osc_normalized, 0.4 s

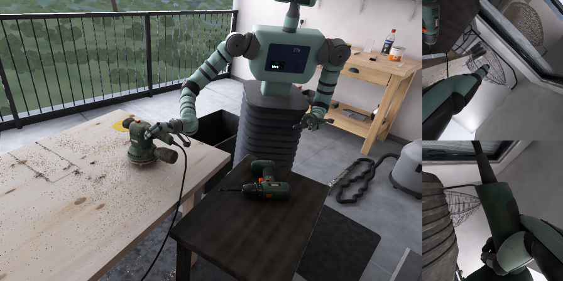R 527 -572 901, 41 -81 -41, 56 -13 82, 0, tips 13 30 102, 17 38 102, 4 34 99. L 416 38 1013, 37 -27 89, -70 56 45, 22, tips 47 -87 63, 22 -118 85, 4 -126 89. Camera 1412 -335 1434, -86 1 -51, -3 100 7

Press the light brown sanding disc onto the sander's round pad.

[-0.004, -0.007, -0.132, 0.000, 0.000, 0.000, 1.00, 0.000, 0.000, 0.000, 0.000, 0.000, 0.000, 0.000, 0.000, 0.000, 0.000, 0.000, 0.000, 0.000, 0.000, 0.000, 0.45, 0.000, 0.000, 0.000, 0.000, 0.000, 0.000, 0.000, 0.000, 0.000]
